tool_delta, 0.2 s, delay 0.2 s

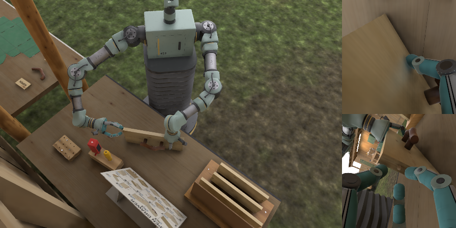R -271 1267 658, 98 8 -19, -9 100 1, 27, tips 0 -28 149, 17 9 148, -14 9 147. L 30 1321 601, -1 100 -1, -18 -1 -98, 11, tips 0 19 145, 4 -9 140, -5 -9 141. Base. Camera 2141, 2 86 52, 100 -2 0

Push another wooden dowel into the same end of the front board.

R500501494500500500490t500511498i497499499m500500500 L499495517502500501532t500457466i468526459m533526458 B500500500
